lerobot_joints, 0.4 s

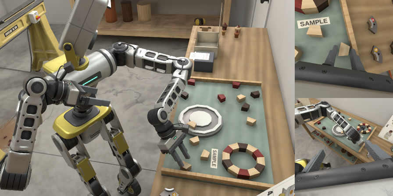R joints 70 42 -14 136 -77 89 10, 302 -85 363, 33 79 -53, 95 -26 20, 110. L joints 83 27 -94 100 -131 79 86, 536 81 59, 56 6 -83, 11 -99 0, 35. Torso joints 426. Base. Camera 945 -462 925, -57 53 -63, 72 69 -7
{"right_j1.pos": 70.3, "right_j2.pos": 42.0, "right_j3.pos": -14.3, "right_j4.pos": 136.5, "right_j5.pos": -77.2, "right_j6.pos": 89.0, "right_j7.pos": 10.1, "right_grip.pos": 100, "left_j1.pos": 83.1, "left_j2.pos": 26.7, "left_j3.pos": -94.2, "left_j4.pos": 100.2, "left_j5.pos": -131.4, "left_j6.pos": 79.5, "left_j7.pos": 85.5, "left_grip.pos": 32, "t1.pos": 425.5, "forward.pos": 0.0, "left.pos": 0.0, "turn_left.pos": 0.0}

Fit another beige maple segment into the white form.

{"right_j1.pos": 70.3, "right_j2.pos": 42.0, "right_j3.pos": -14.3, "right_j4.pos": 136.5, "right_j5.pos": -77.2, "right_j6.pos": 89.0, "right_j7.pos": 10.2, "right_grip.pos": 100, "left_j1.pos": 81.7, "left_j2.pos": 26.4, "left_j3.pos": -94.9, "left_j4.pos": 99.1, "left_j5.pos": -132.8, "left_j6.pos": 77.9, "left_j7.pos": 85.3, "left_grip.pos": 32, "t1.pos": 425.6, "forward.pos": 0.0, "left.pos": 0.0, "turn_left.pos": 0.0}
